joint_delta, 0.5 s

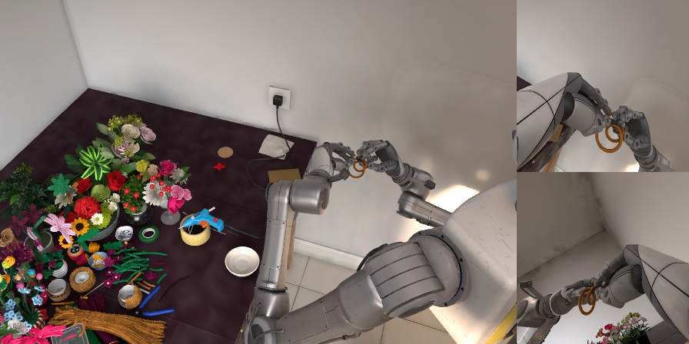R joints 8 19 -33 101 -15 38 99, 508 -9 290, -4 98 19, 67 -11 73, 0, tips 18 44 133, 25 58 135, 7 58 134, -11 47 60. L joints 15 28 -10 125 -124 53 -132, 515 33 308, 8 -89 -46, -97 4 -24, 0, tips 18 -44 133, 25 -61 135, 6 -59 134, -11 -47 60. Torso joints 741. Camera -210 648 1176, 64 -30 -71, -42 -91 0

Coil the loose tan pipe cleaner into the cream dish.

R496518505547537353597500t500510496i499494498m500496498r500500500 L489562435507470349332500t501489496i499506498m500504498r500500500
